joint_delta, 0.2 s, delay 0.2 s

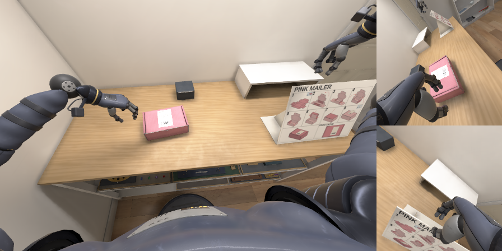R joints 90 63 -51 40 66 -98 -24, 506 -658 1117, -34 3 -94, 94 -7 -34, 24, tips 15 28 124, 24 66 126, 7 67 125, -10 40 66, -21 39 59. L joints 62 54 -59 99 -82 69 140, 519 194 971, 1 -1 -100, -24 97 -2, 40, tips 15 -19 124, 24 -75 125, 7 -74 125, -10 -40 66, -22 -39 59. Torso joints 711. Base. Head -10 55. Camera 122 -13 1412, 57 -10 -81, -18 -98 0

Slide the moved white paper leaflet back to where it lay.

R500500500500500500500501t500501500r500500500l500500500 L497531514490530519464501t500500500i500500500m500500500r500500501l501501499 B500500500
